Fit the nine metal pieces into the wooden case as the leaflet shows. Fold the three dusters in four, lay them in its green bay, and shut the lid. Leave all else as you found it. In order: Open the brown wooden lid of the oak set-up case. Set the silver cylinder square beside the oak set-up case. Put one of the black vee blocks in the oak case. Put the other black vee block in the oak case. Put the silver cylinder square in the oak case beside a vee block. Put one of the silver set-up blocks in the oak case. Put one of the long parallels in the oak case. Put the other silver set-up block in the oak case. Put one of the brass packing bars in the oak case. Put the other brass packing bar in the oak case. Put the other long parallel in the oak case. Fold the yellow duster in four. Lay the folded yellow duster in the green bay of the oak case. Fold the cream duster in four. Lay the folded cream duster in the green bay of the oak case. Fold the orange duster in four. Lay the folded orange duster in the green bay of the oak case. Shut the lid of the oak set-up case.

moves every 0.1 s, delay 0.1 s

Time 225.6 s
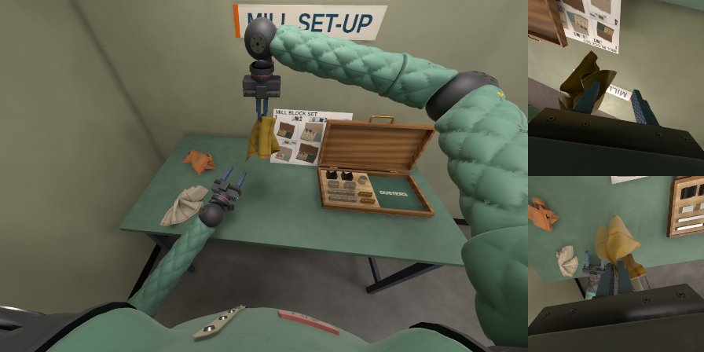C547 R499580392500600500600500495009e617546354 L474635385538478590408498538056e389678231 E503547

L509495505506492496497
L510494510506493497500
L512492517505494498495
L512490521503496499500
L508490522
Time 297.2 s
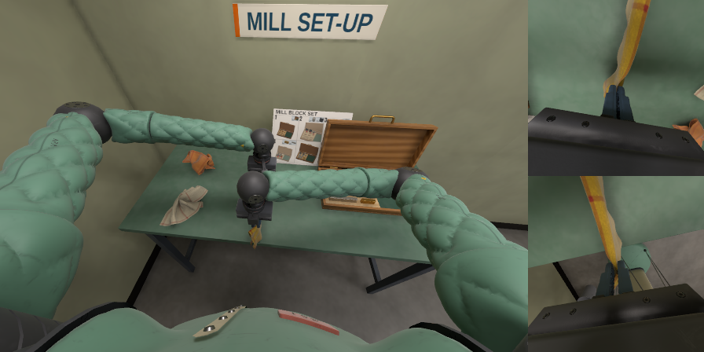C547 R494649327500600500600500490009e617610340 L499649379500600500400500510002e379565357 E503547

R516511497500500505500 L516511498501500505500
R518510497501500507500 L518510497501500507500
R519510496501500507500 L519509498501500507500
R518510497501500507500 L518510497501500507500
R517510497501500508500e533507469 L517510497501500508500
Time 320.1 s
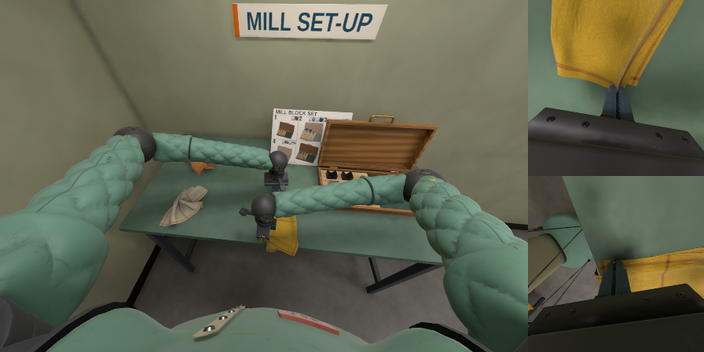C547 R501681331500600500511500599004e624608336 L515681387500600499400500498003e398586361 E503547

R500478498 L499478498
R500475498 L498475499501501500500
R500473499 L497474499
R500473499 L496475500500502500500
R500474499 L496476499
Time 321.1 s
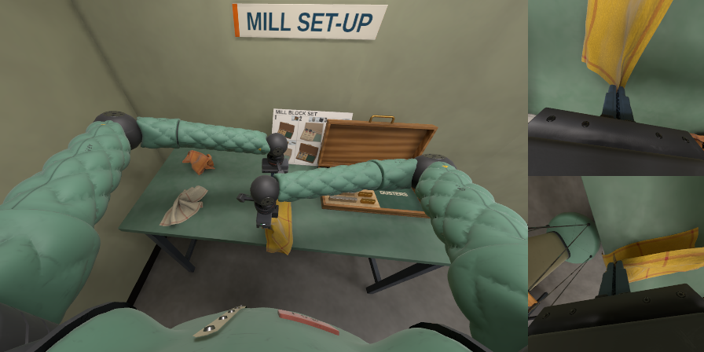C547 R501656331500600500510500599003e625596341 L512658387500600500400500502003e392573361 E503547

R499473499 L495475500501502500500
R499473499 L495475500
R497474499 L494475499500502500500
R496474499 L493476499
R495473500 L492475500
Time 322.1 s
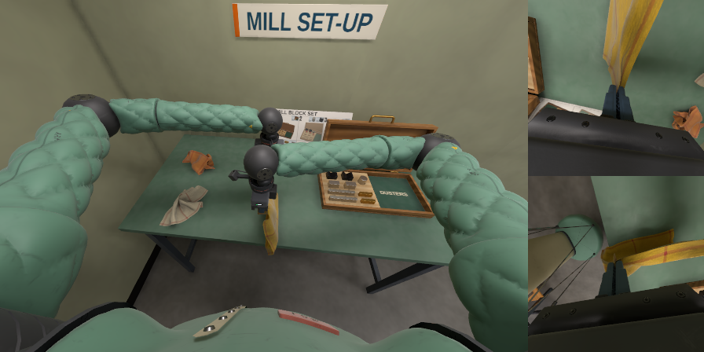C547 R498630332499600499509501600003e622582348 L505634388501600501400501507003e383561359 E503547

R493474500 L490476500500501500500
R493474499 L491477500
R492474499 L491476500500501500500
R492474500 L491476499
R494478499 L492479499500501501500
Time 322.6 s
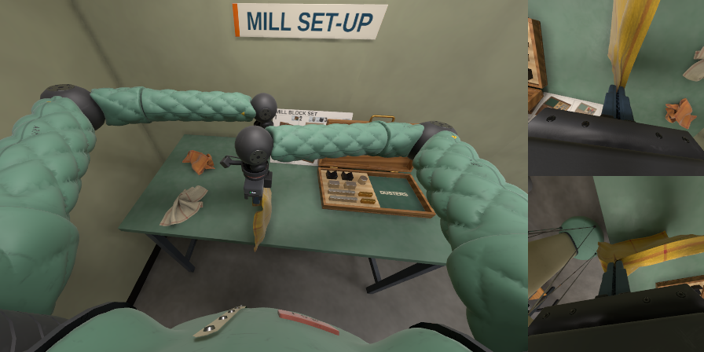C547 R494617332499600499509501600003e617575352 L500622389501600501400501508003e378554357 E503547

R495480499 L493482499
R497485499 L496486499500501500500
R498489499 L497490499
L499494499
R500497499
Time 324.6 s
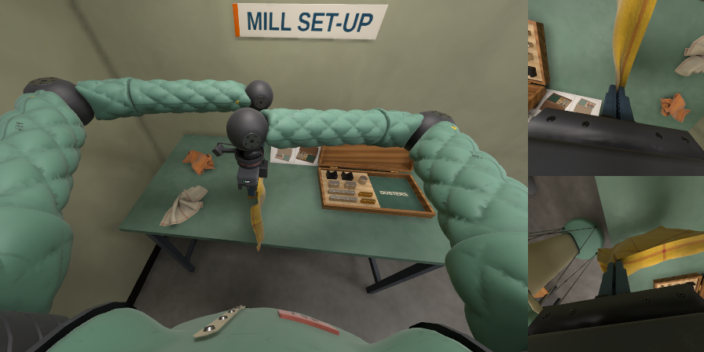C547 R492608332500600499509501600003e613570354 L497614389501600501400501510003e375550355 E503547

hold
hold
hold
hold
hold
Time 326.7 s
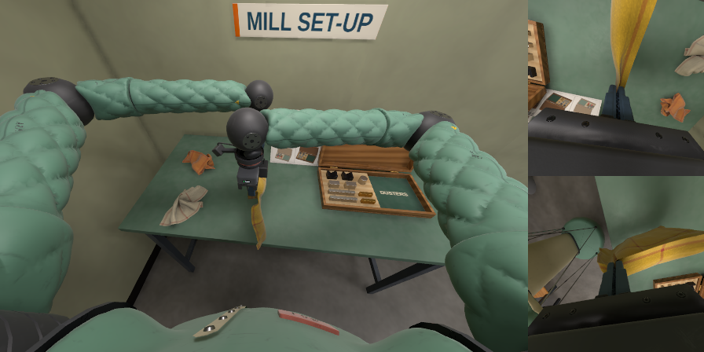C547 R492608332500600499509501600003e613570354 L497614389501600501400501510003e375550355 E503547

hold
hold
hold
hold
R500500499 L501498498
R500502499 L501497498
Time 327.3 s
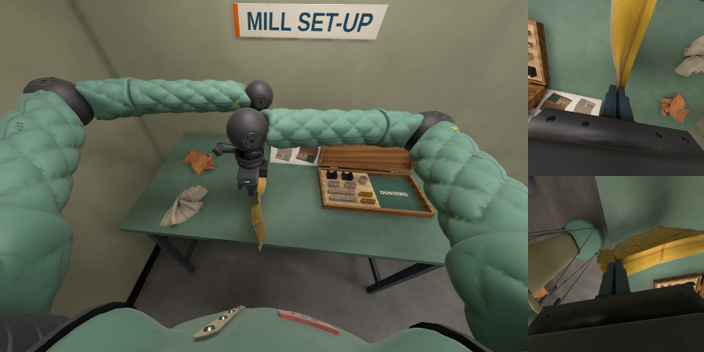C547 R492608332500600499509501600003e613570354 L497614389501600501400501510003e375550355 E503547

R499504499 L501496499
R499506499 L502495499
R498509499 L502495499
R498510499501501500500 L501495498
R498510499 L501495498499501501500
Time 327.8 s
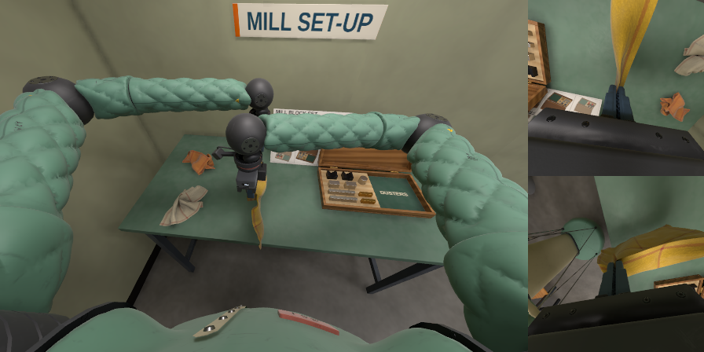C547 R491612333500600499509501600003e613572354 L497613389501600501400501510003e375549355 E503547

R499508499 L501495499
R499505499 L502496499
R500503499
L501498498
hold
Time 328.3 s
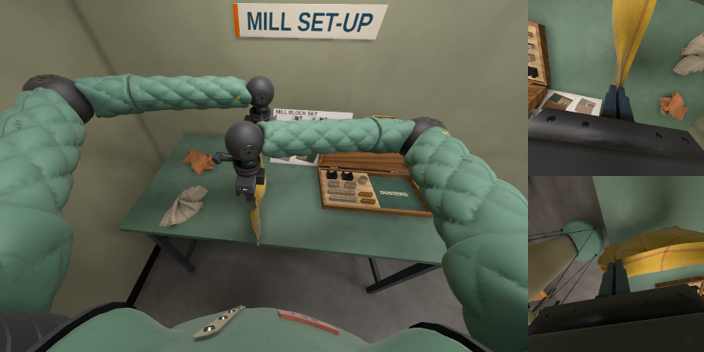C547 R490616333500600500510500599003e612574354 L497611389500600500401500510003e376549355 E503547

hold
hold
R501499498500500499500
hold
R500499499 L501498499
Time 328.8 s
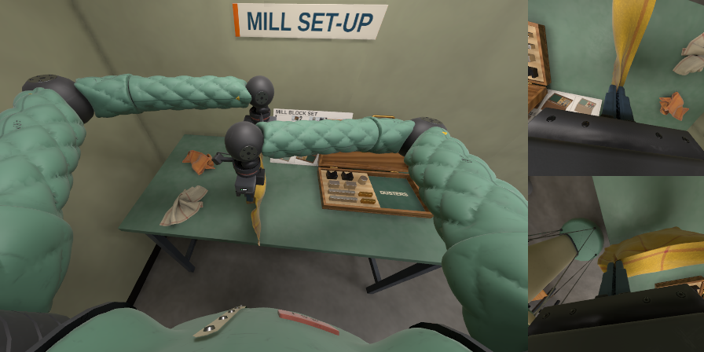C547 R490616333500600500510500599003e611574354 L497611389500600500401500510003e376549355 E503547

Re504499499
hold
hold
hold
hold
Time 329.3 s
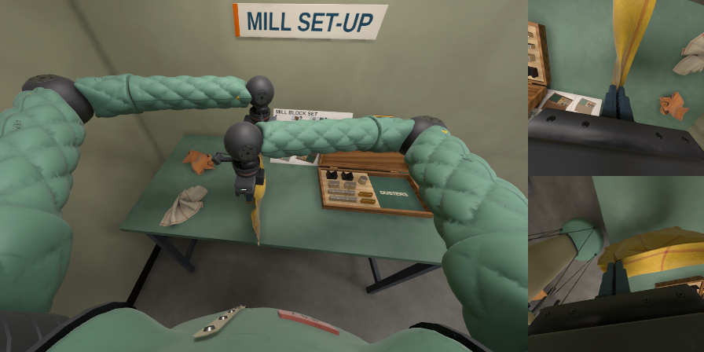C547 R490616333501600500510500599003e611573354 L497611389500600500401500510003e376548355 E503547

hold
hold
hold
hold
hold
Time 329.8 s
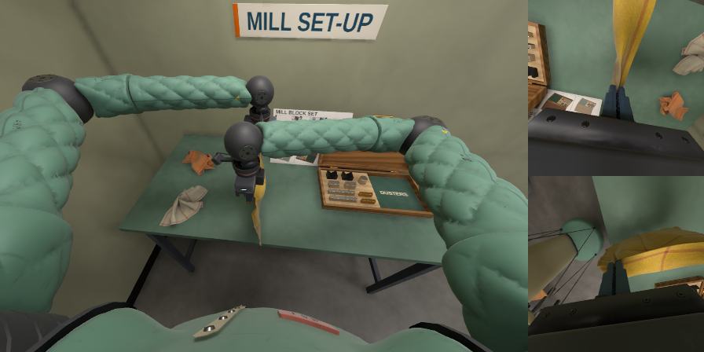C547 R490616333501600500510500599003e611573354 L497611389500600500401500510003e376548355 E503547

hold
hold
hold
hold
hold
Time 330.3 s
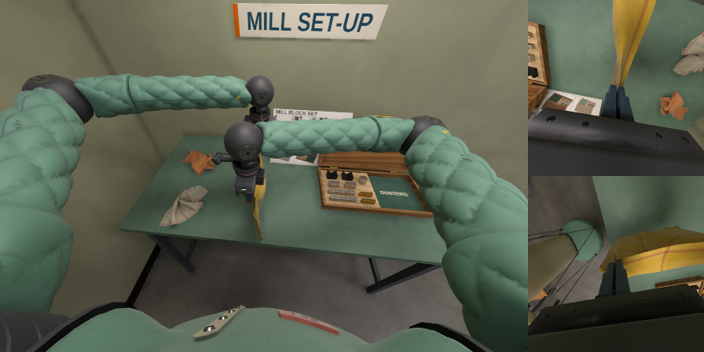C547 R490616333501600500510500599003e611573354 L497611389500600500401500510003e376548355 E503547

hold
hold
hold
hold
hold
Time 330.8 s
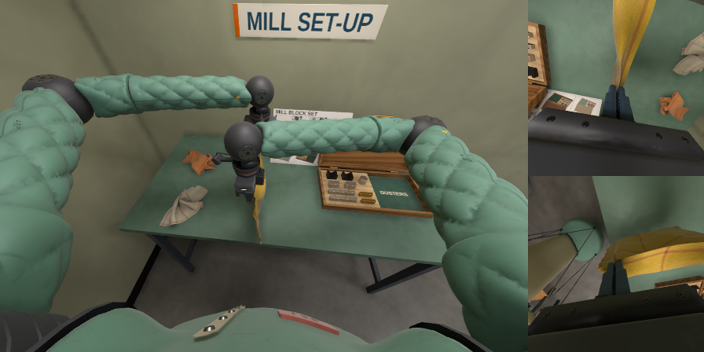C547 R490616333501600500510500599003e611573354 L497611389500600500401500510003e376548355 E503547

hold
hold
hold
hold
hold
hold
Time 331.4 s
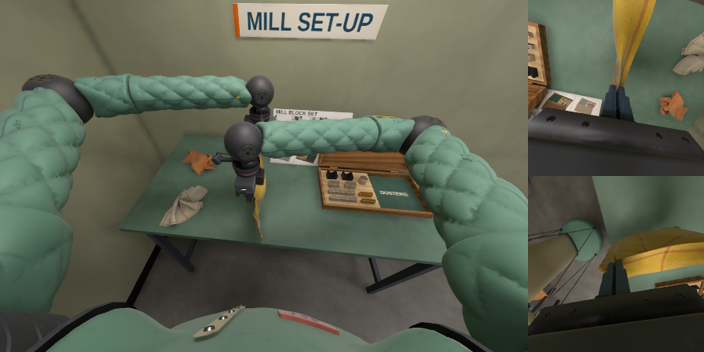C547 R490616333501600500510500599003e611573354 L497611389500600500401500510003e376548355 E503547

hold
hold
hold
R503501498 L504501498
R505505498 L507504498
R508509498500500501500 L511508498
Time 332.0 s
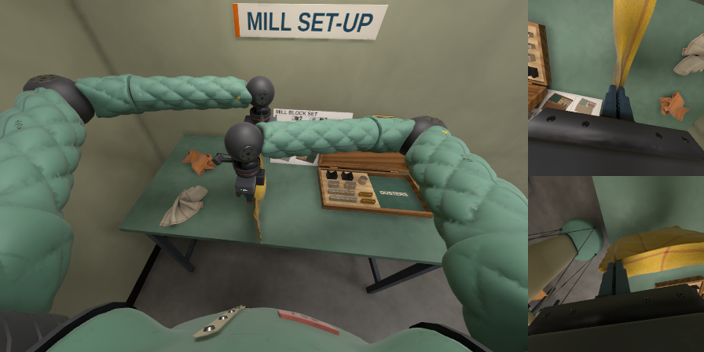C547 R490616333501600500510500599003e612574354 L498612388500600500401500510003e376549356 E503547

R511512498 L514511498501499500500
R515515497 L518513497
R518517497 L521514496e521509511
R520516496 L523514496e522508511
R521516496 L524515496
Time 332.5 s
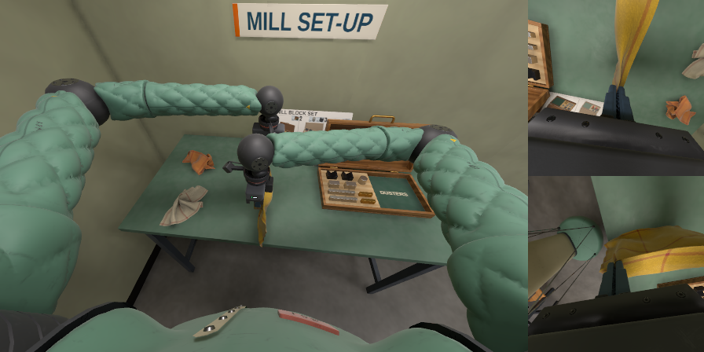C547 R497624332500600500510500600003e619578350 L506619388500600500400500509003e382552359 E503547

R520516496 L522515497
R519517497 L521516497
R518517497 L520517497
R518517497 L520516497
R518518497 L520517497
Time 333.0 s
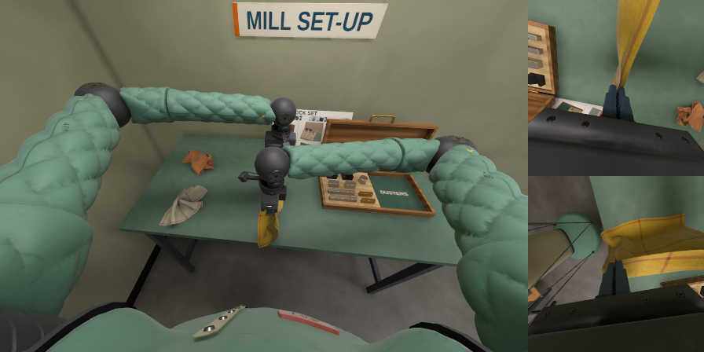C547 R506633331500600500510500600003e629582343 L516627387500600500400500509003e392556363 E503547

R517518497 L520517496
R517518497 L519517497
R517519497e520505483 L519517497
R517518497 L518518497
R516518497 L518518497
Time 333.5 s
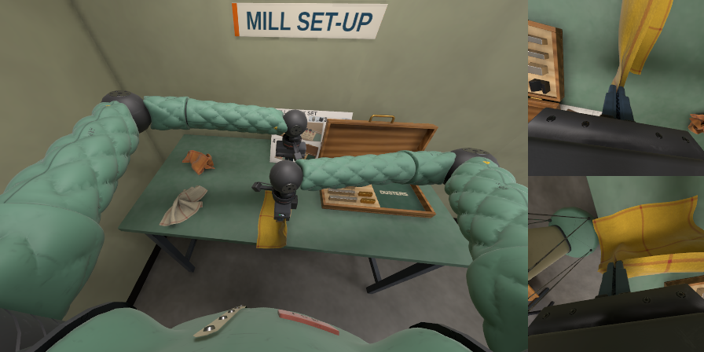C547 R515643330500600500510500599003e639587335 L527637386500600500400500509003e402562366 E503547

R516519497 L517518497
R515519497 L518517497
R515519497 L518518497
R515519497 L517518497
R514516498 L515516498
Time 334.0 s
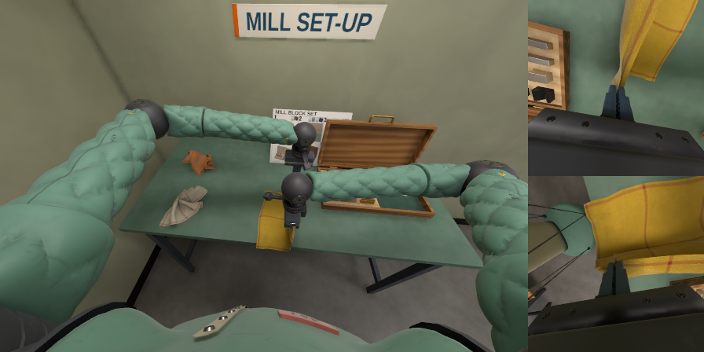C547 R524654329500600500510500599003e648590327 L536648385500600500400500509003e412568368 E503547

R511514498 L513513498
R508510498 L509509498
R505506498 L506505498
R502502498 L502502499
hold
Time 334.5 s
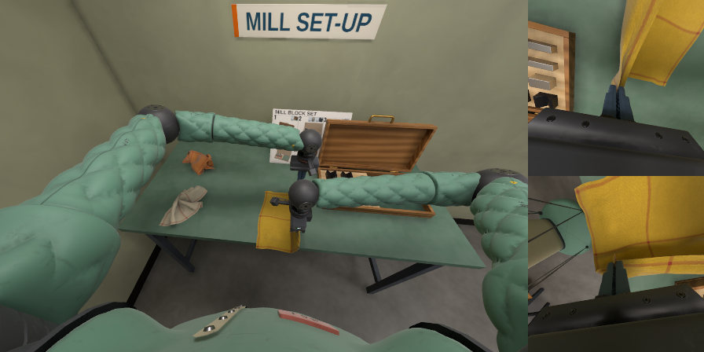C547 R529660329500600500510500599003e653592321 L542654384500600501400500509003e418573369 E503547

hold
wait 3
R498499499 L498498499
R497499499
R497499499
hold
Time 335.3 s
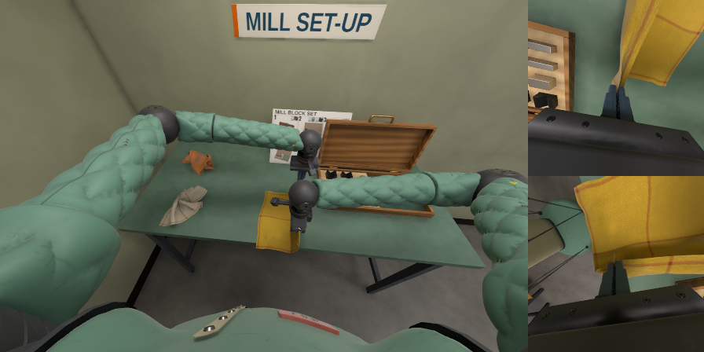C547 R529660329500600500510500599003e653593321 L541654384500600501400500509003e418573369 E503547

hold
R496499499 L496499500
R493500499 L492500500
R489500500 L488501500500501499500
R486501501 L485502501
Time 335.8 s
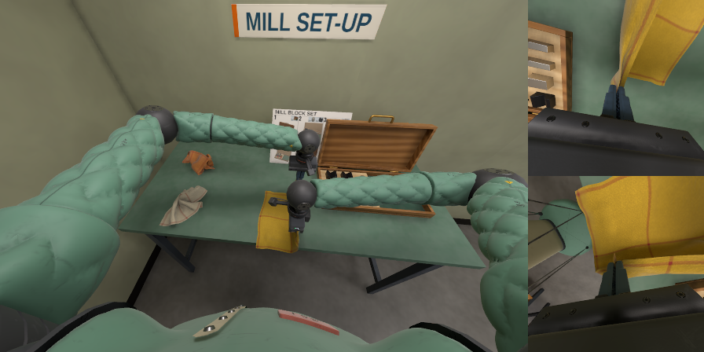C547 R527661329500600500510500599003e651593322 L539654385500600501400500509003e417573369 E503547

R482503501 L482504502
R481504501e483504514 L480506502499500500500e488503497
R481505501 L480508501
R481506502 L480510502
R481508501 L481511501
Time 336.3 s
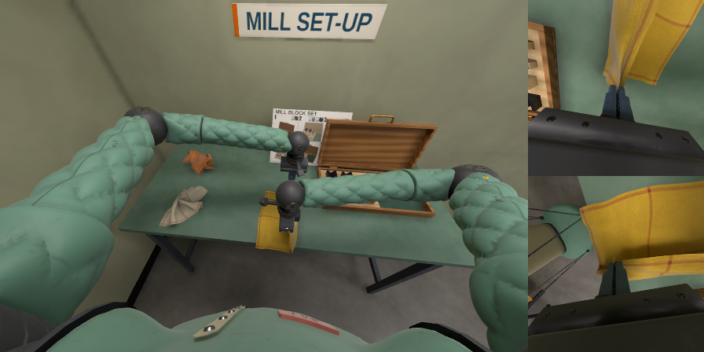C547 R519663330500600500510500599003e644595328 L531657386501600499401501510003e410573367 E503547

R481508501 L482512501
R482509501 L482512501
R483509501 L482513502
R483510500 L483513502
R483510501 L484514501
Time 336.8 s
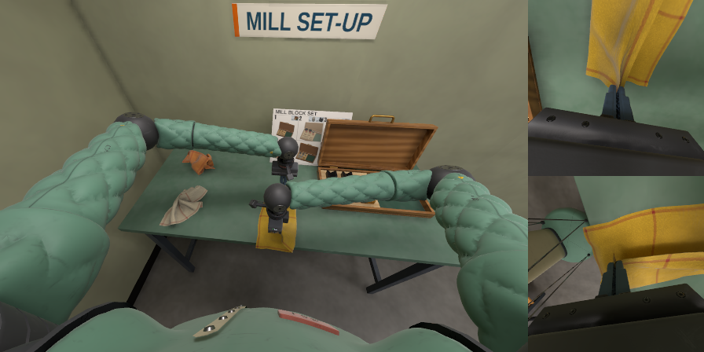C547 R510668331500600500510500599003e635601333 L522665387500600499401500510003e403576365 E503547

R483511501 L485514501
R483511501 L484515501
R484512501 L484515501
R485512501 L485515501
R486511501 L488514501
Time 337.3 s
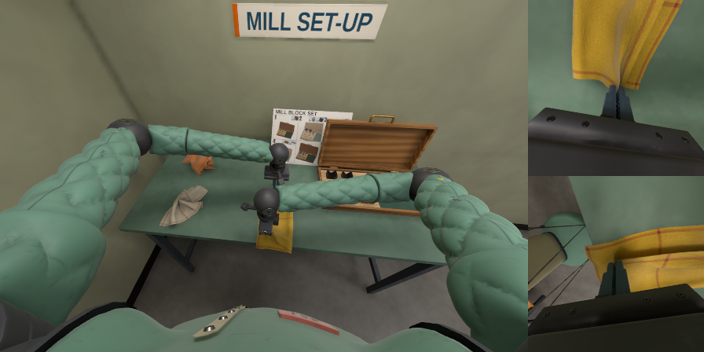C547 R502674332500600500510500599003e627606336 L514673388501600499401501510003e397580362 E503547

R488508501 L490512500e498505498
R491506500 L492508500
R494504499 L495504500
L497502499
R500500499500499500500
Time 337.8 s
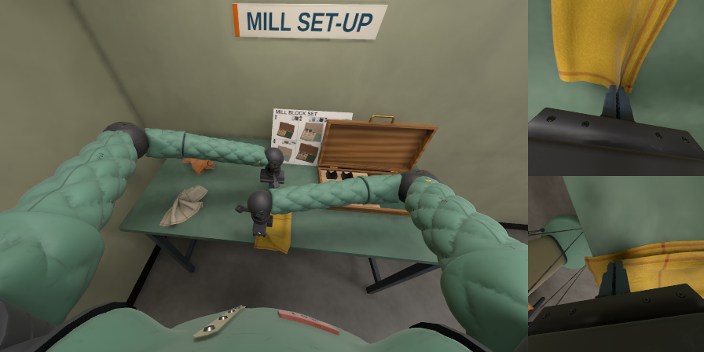C547 R497678333500600500510500599003e622610337 L510678389501600499401501510003e394582360 E503547

R500499499
hold
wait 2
R501499499 L501499499
hold
L501499498
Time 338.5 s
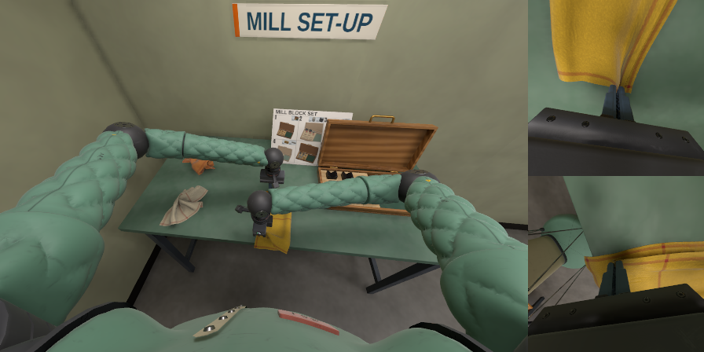C547 R497679333500600500509500600003e622610337 L510678389501600499401501510003e394582360 E503547

hold
hold
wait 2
R498499499 L498499500
R497499499 L497499500
R495499499 L496500501
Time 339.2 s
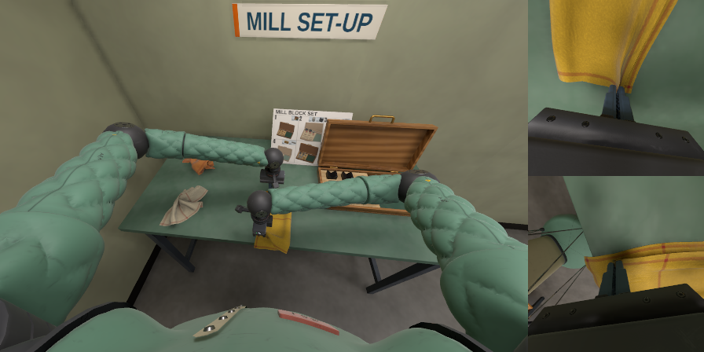C547 R497679333500600500509500600003e621610337 L510679389500600499401501510003e394582360 E503547

R495500500500500500540 L496500500500500500528
R497500500500500500540
R499499499500500500539
hold
hold
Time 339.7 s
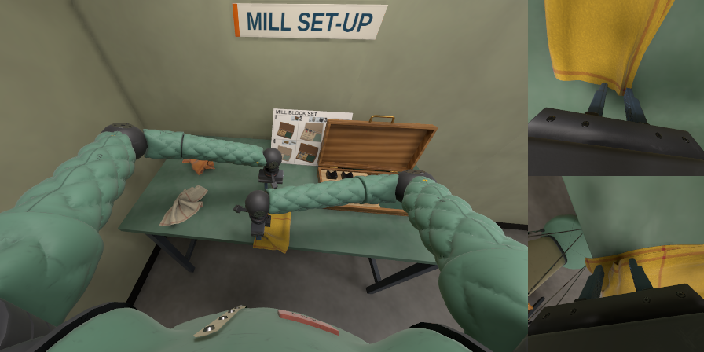C547 R496679333500600500509500600045e620610338 L509679389501600499401501510031e393582360 E503547

R500499499
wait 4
R500497499 L500492499
R500494499 L500485499
R500491499 L499475499
R500489499 L496470499
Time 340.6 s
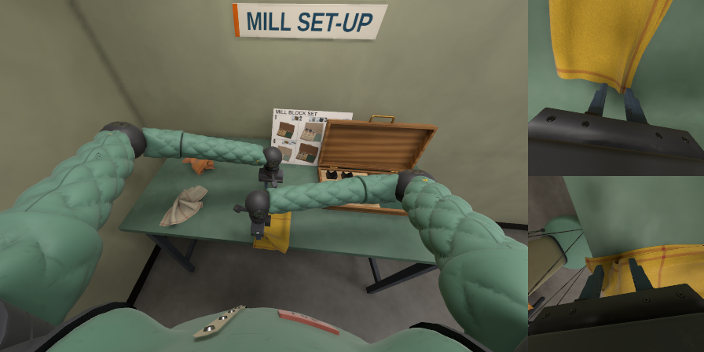C547 R496678333500600500509500600045e620610338 L509676389501600499401501510031e392581360 E503547

R500486499 L485466498
R500483499e500490505 L472467495500500500504
R499482499 L462471493
R497483500 L459475493500500501506e466483486
R496484501 L458476493e466484484
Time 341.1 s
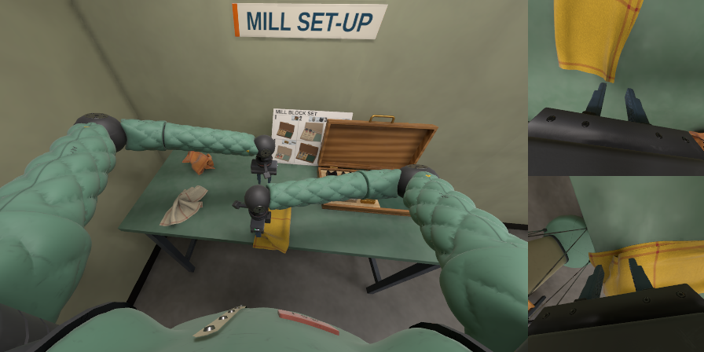C547 R495671334500600500509500600045e620606340 L499661388501600500401501510035e380572357 E503547

R495485501 L459476493500500500500e464486481
R494485502 L459477493e464488479
R493486503500500500503 L459477493500500500505e466489478
R491487504 L459476493e469487478
R490489504 L459477493
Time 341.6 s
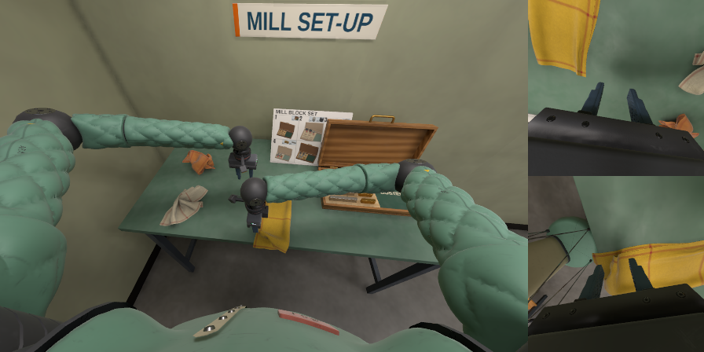C547 R493664335500600500509500600045e618603343 L477649385501600500401501510042e361564345 E503547

R490489504 L459476493
R490489504 L459475493500500501505
R490489504 L460476493
R491489504 L462477493
R492489504 L465479494e477491475
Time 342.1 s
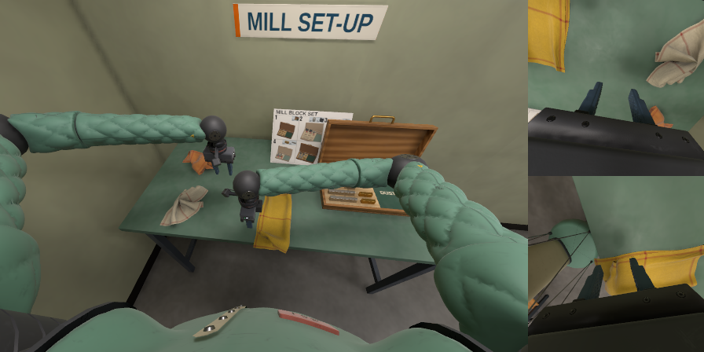C547 R487658338500600500509500600048e612600347 L454637381500600500401500510047e340557327 E503547

R493491503501500500503 L470482494e482492479
R495493502 L478486495e486493484
R497496501 L486490496499500500503
R499496501 L493493498
hold
